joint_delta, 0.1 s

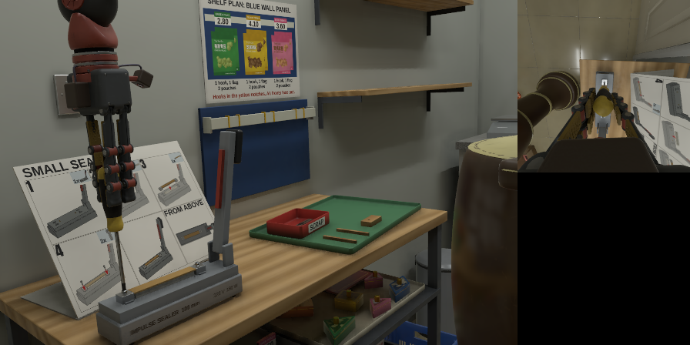R joints -53 33 25 72 0 51 -63, 441 539 242, -1 -1 -100, 90 44 -1, 32. Torso joints 354. Camera -318 636 380, 90 -41 -17, -42 -90 -5

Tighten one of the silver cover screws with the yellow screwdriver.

R500502500498500500785491
